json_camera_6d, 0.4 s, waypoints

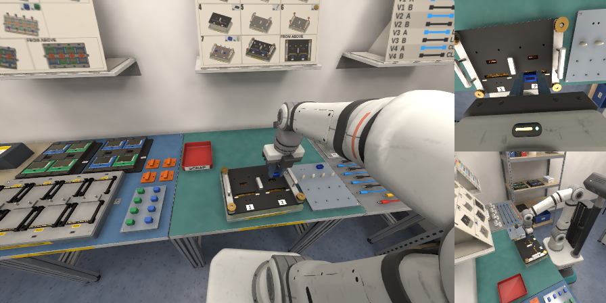R 171 75 532, 1 72 69, 99 -10 10, 25. Base. Camera 549, 0 -73 -68
{"arm": {"position": [0.171, 0.075, 0.532], "rotation": [-0.141, -0.681, 0.718, 0.990, -0.103, 0.097], "gripper": 0.025}, "base": [0.000, 0.000, 0.000]}

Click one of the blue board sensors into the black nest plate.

{"arm": {"position": [0.096, 0.122, 0.509], "rotation": [-0.149, -0.675, 0.723, 0.989, -0.101, 0.110], "gripper": 0.000}, "base": [0.000, 0.000, 0.000]}
